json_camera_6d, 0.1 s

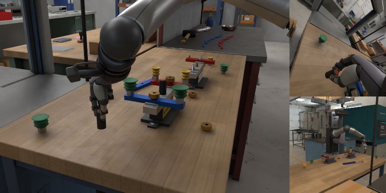R -96 36 581, -2 93 37, -43 -34 84, 12, tips 13 26 104, 20 51 106, 5 50 105, -8 34 49. Base. Camera 1204, 2 -93 -37
{"arm": {"position": [-0.096, 0.036, 0.581], "rotation": [-0.904, 0.139, -0.404, -0.426, -0.342, 0.838], "gripper": 0.012, "thumb": [0.013, 0.026, 0.104], "index": [0.020, 0.051, 0.106], "middle": [0.005, 0.050, 0.105], "ring": [-0.008, 0.034, 0.049]}, "base": [0.000, 0.000, 0.000]}

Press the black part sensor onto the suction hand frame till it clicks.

{"arm": {"position": [-0.087, -0.029, 0.568], "rotation": [-0.922, 0.124, -0.367, -0.386, -0.347, 0.855], "gripper": 0.000, "thumb": [0.016, 0.050, 0.094], "index": [0.017, 0.037, 0.100], "middle": [0.004, 0.038, 0.099], "ring": [-0.008, 0.035, 0.047]}, "base": [0.000, 0.000, 0.000]}
